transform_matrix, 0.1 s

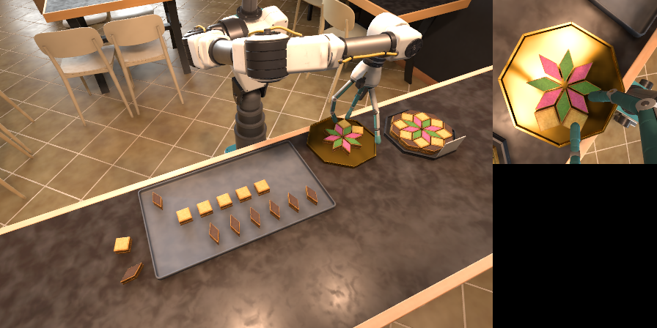R 435 145 70, 1 -21 -98, -100 -3 0, 121, tips 0 -138 177, 25 15 200, -29 17 200. Base. Camera 950 -452 721, -59 26 -77, 44 90 -4
matrix: 0.030 -1.000 0.008 0.435 -0.978 -0.031 -0.207 0.145 0.207 -0.001 -0.978 0.070; gripper: 0.121; thumb: 0.000 -0.138 0.177; index: 0.025 0.015 0.200; middle: -0.029 0.017 0.200
base: 0.000 0.000 0.000

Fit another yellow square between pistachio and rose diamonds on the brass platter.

matrix: 0.014 -1.000 0.000 0.454 -0.986 -0.013 -0.168 0.073 0.168 0.003 -0.986 0.076; thumb: 0.000 -0.137 0.178
